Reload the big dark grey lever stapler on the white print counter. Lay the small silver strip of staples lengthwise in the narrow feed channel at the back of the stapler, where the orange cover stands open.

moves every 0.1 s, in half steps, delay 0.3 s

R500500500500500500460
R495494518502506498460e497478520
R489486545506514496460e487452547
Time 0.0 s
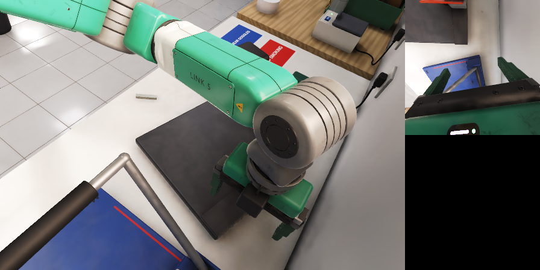C551 R530606294500600500581500442110e472561357

R484476579510524493460e467442567
R477472600511532489474e439446573
R472470614513536487500e419448574
R471470618513538487500
R471472618513536487500
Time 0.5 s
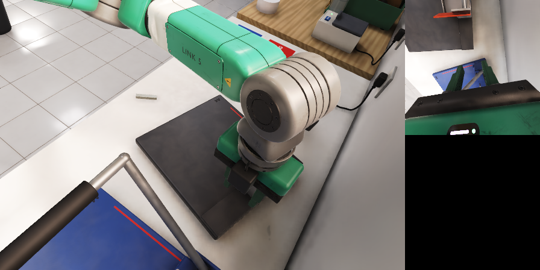C551 R527602307505600505572500431036e466552368

R467474617511536485500
R465478617509536483500
R464482615509534483500e360468526
R462486615509532483500e357468513
R460488615509532481500
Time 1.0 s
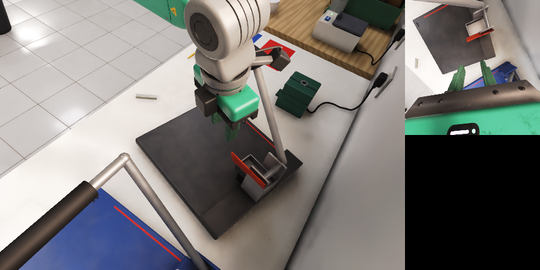C551 R520596333519598510550500413036e446542381

R456494614507532481500
R456500612505532482500
R452508610505528482500
R448516608503526480500e389478464
R443526600503522480500e403484461
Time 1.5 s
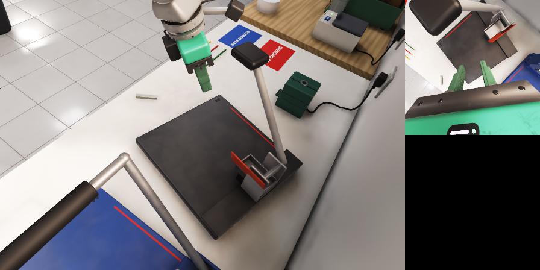C551 R510593364538592508521500402036e404532382

R439536597503520480500
R438550583501514482500
R435564575501510484500
R435576565501506486500
R432580559501502486500
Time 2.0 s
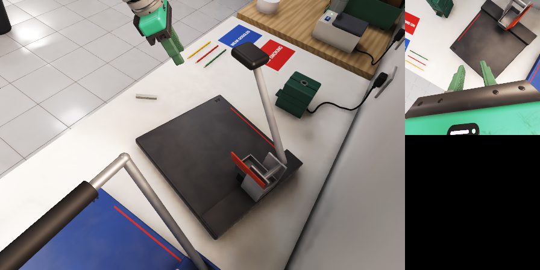C551 R496600388553585501503500400036e382530373

R434584553501500486500
R432584553501500486500
R434586553501500488500
R434584553501500488500
R438588553501500488500e515576457
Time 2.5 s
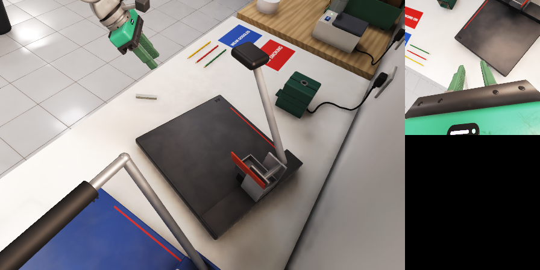C551 R479620403563578500500499400036e373542361

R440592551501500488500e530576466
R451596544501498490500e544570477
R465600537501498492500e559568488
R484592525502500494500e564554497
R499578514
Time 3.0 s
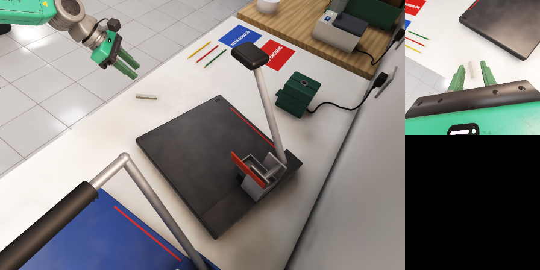C551 R464642415571570500500499400036e378561352

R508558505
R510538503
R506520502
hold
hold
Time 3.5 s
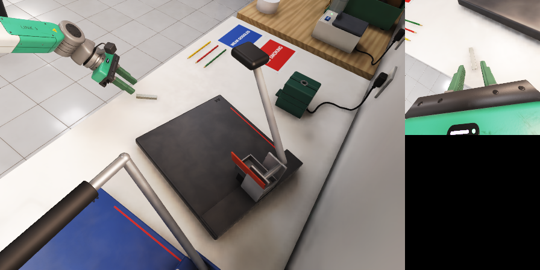C551 R464659418574568500500500400036e392571352

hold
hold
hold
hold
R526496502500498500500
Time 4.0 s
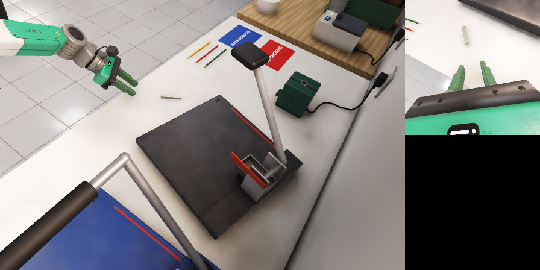C551 R464660418573568500500500400036e392572352

R553490506
R571490507500498500500
R563494507500496500500
R546498503e521496514
R530500502
R512500503
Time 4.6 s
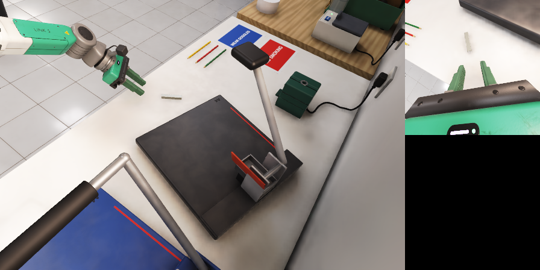C551 R473659419573568501502500400036e397572355

hold
hold
hold
hold
R524508500
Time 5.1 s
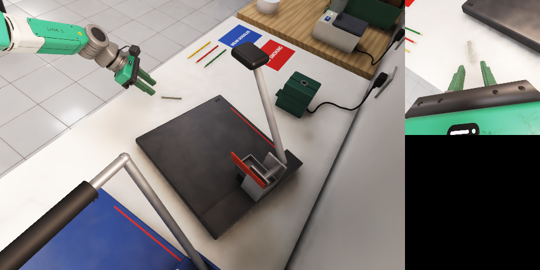C551 R479659420573568502503500400036e399571356

R546516503
R556524502
R542524503
R526524500
R516520501
R504512502
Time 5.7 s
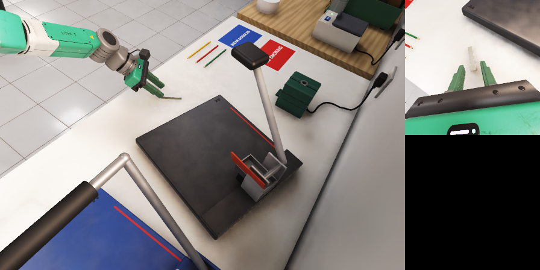C551 R487663420573568502503500400036e408573358

hold
hold
R500500500500500500473
hold
hold
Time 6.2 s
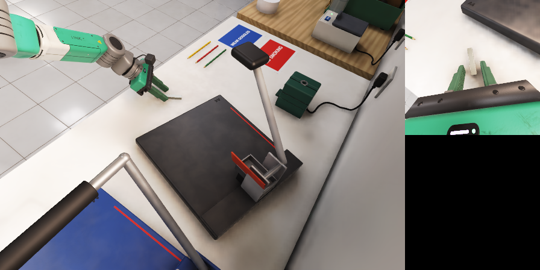C551 R489665420573568502503500400036e412574358

hold
hold
R500500500500500500495
hold
R500500500500500500504
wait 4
R504472498
R507442491500504500500e444476508
R518418473500512500500e433464515
R532414451500524498500e447460518
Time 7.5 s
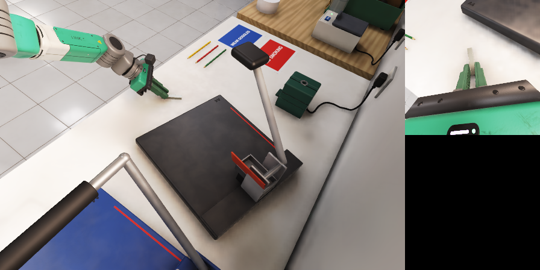C551 R490664420573568502503500400012e411574358

R551426428500532496500e473468518
R560446417500538496500e497480518
R567460407498542496500e515488519
R567468407498544498500
R565472409498542498500
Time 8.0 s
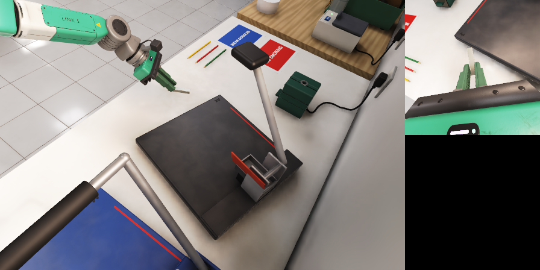C551 R499646408573568489484501401012e400566362

R566478411498542498500
R565482409498542498500e554496520
R565486409498542498500e562494521
R565488409498542498500e567496517
R565492409498540498500e573500511
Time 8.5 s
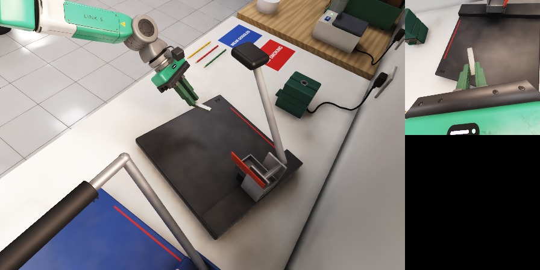C551 R515640386565566463450500413012e409565367

R565496409498534498500e573502507
R560500415500528498500e566502501
R551500426500518498500e550504498
R540502441500510498500
R525504462500504500500
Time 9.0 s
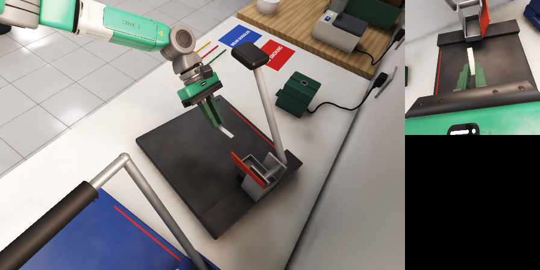C551 R530638364551565444426500432012e426564370

R516502477
R509500491
hold
hold
hold
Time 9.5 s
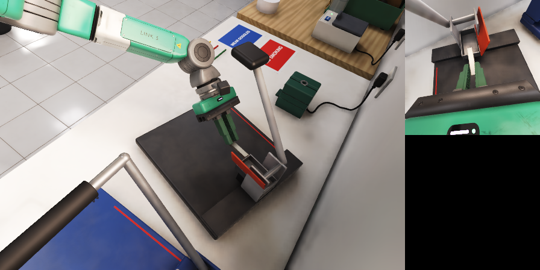C551 R537639354549565441423500436012e432565369

hold
R516500479
R533502459
R548502442e536504493
R546504444e540502493
R540506451e536502493
R531512462502500502500
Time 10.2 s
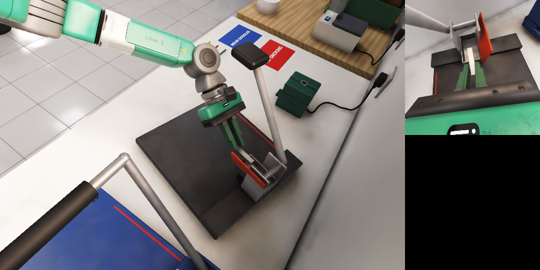C551 R542639348549565441423500436012e436566368

R519520481
R509526491504500504500
R502526498504498504500
R502522498504500504500
hold
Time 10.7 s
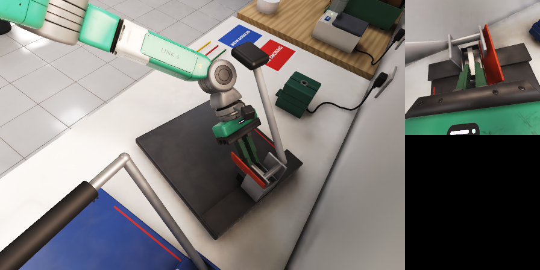C551 R549643340548566442423500436012e443567366

R500504500502500502500
hold
hold
hold
R500502500500500500510
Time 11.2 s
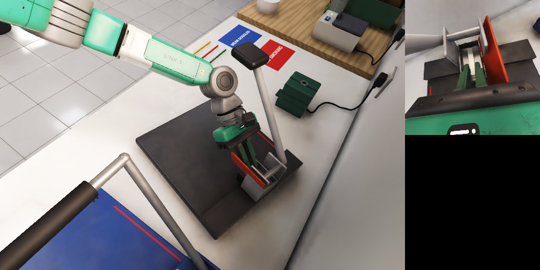C551 R549645340547569444423500436012e444567365

R500502500500500500506
R500500500
hold
R496490504498500498500
R493474509496500496500
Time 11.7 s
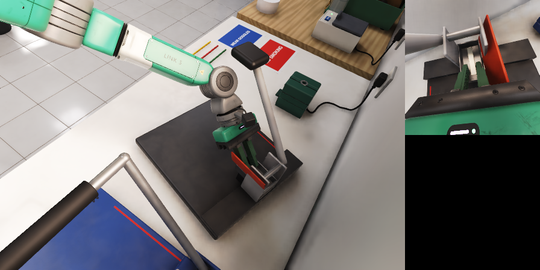C551 R549646340547568444423500436018e444567365

R482464521496500496500
R469464536496500496500e461486519
R454472556496500496500e453486518
R441478571e447488516
R437484575498500498540e449490512
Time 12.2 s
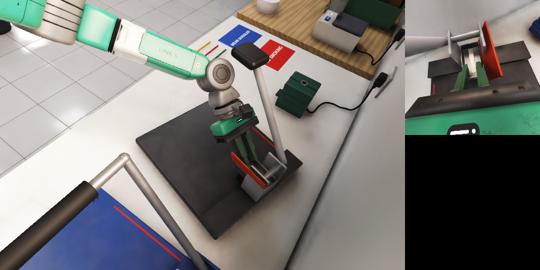C551 R546640343548566442423500436018e439566367

R441488571498500500540
R454490558500500500540
R469494538500502500500
R482496521
hold
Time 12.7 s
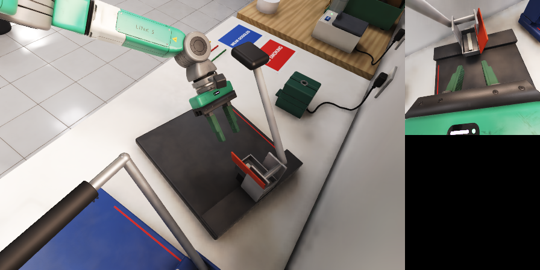C551 R532636360549565442423500436059e427564370

R498500502
hold
hold
hold
hold
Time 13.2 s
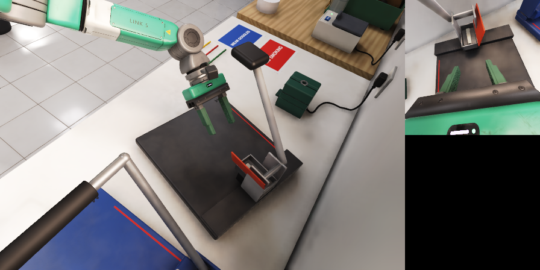C551 R530635363549564441423500436059e426563370

hold
hold
hold
hold
hold
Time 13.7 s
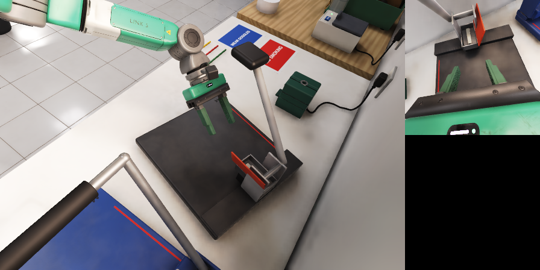C551 R530635363549564441423500436059e426563370

hold
hold
hold
hold
hold
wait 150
done
